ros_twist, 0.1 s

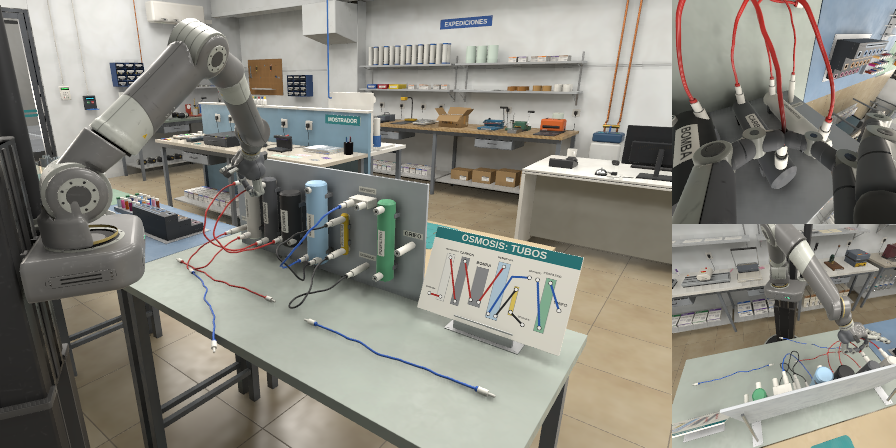R 493 545 291, 1 63 -78, -40 72 57, 0, tips 0 -11 159, 30 110 169, 0 9 162, -30 112 167. Base. Camera 224 -1013 670, 34 89 -31, 93 -36 -1

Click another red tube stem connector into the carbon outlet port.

twist: {linear: {x: 0.029, y: 0.020, z: 0.002}, angular: {x: 0.00, y: 0.00, z: 0.00}}
gripper: {position: 0.000}
thumb: {thumb_x: 0.000, thumb_y: 0.000, thumb_z: 0.000}
index: {index_x: 0.000, index_y: -0.010, index_z: 0.009}
middle: {middle_x: 0.000, middle_y: 0.000, middle_z: 0.000}
ring: {ring_x: 0.000, ring_y: -0.025, ring_z: 0.018}
cmd_vel: {linear: {x: 0.000, y: 0.000}, angular: {z: 0.00}}
